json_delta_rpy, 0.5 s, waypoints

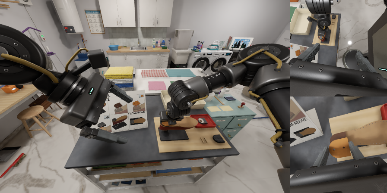R 508 -154 197, 43 0 -90, 2 -100 1, 60. L 313 41 465, 11 -65 -75, -98 6 -20, 110. Base. Camera 136 -5 664, 80 -4 -60, -5 -100 0

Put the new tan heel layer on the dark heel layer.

{"right": {"position": {"x": 24.1, "y": 0.0, "z": -16.5}, "rotation": {"roll": 0.0, "pitch": 0.1, "yaw": -0.5}, "grip": 0.46}, "left": {"position": {"x": 0.6, "y": 0.5, "z": -0.2}}, "base": {"forward": 0.2, "left": 0.0, "turn_left": 0.0}}
